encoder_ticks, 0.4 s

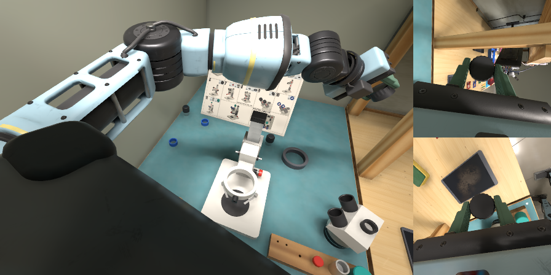R joints 106 67 -103 101 81 -73 131, 483 -415 192, 14 -4 -99, -98 11 -14, 44. L joints 110 17 -94 76 69 -26 95, 671 -67 395, 62 -66 -42, -3 -55 83, 44. Torso joints 485. Base. Head 34 47. Camera 122 46 647, 56 39 -73, 57 -82 0
3254,2814,880,3193,2975,1222,3544,44,3298,2236,975,2911,2834,1753,3133,44,485,0,0,2048,2440,2582

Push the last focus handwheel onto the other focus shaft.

3253,2814,880,3191,2975,1222,3543,36,3298,2235,975,2907,2838,1754,3129,36,485,-46,-48,2201,2439,2582
